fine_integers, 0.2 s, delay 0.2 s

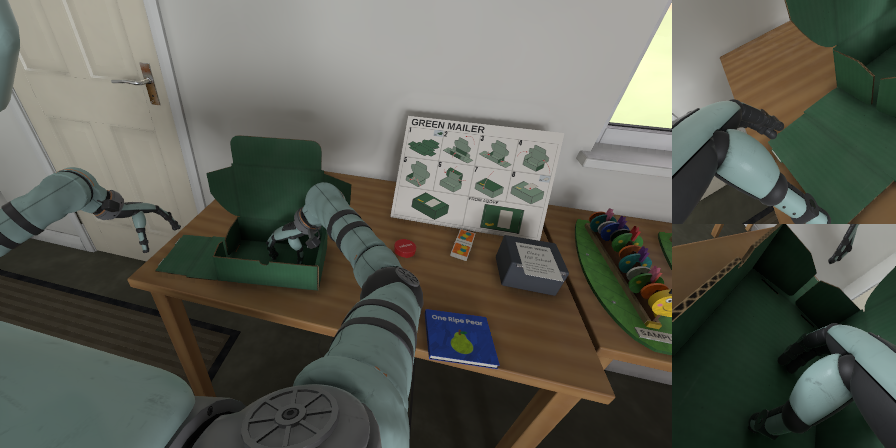R 609 -5 774, 0 0 -100, 5 100 0, 54, tips 12 5 105, 18 72 105, 4 73 105. L 538 283 827, -6 -40 -91, -100 5 5, 81, tips 12 11 103, 18 -89 104, 4 -89 105. Base. Camera 42 -263 1323, 79 19 -58, 26 -97 3
60857,-510,77450,-846,-31402,-3,5418,1214,548,10463,1752,7193,10512,391,7259,10455,53831,28256,82737,19344,-20055,3619,8060,1230,1069,10315,1752,-8925,10407,391,-8925,10507,0,0,0

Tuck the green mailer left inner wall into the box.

60870,-755,76084,-846,-31378,2,5560,1295,541,10497,1745,7330,10563,386,7326,10498,53485,30917,78507,18986,-19941,4659,8020,1235,1070,10346,1805,-8975,10420,396,-8929,10502,5,-5,1
